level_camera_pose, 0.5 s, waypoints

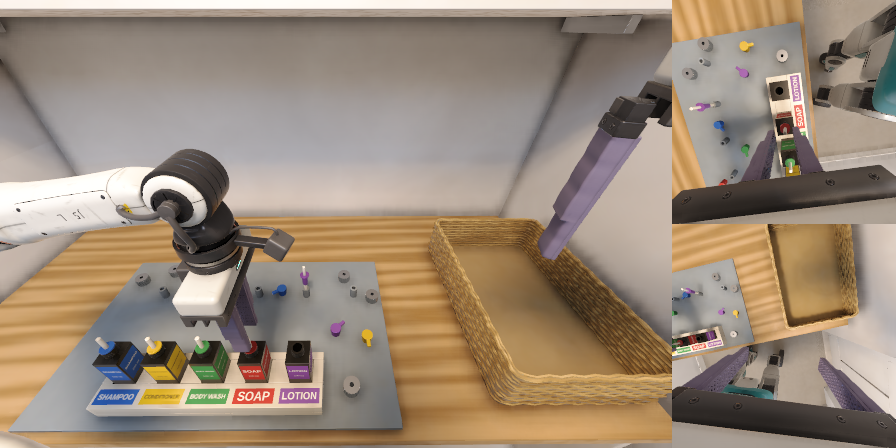R 277 169 169, 0 100 0, 94 0 -34, 128. L -144 385 226, 0 100 0, 0 0 -100, 32. Base. Head 20 37. Camera 562, 0 60 80, 100 0 0
R569542292500600500594500466128 L464596306500600500500500400032 B500500500 E500500

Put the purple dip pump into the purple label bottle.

L472594326500600500501500400032 E496500
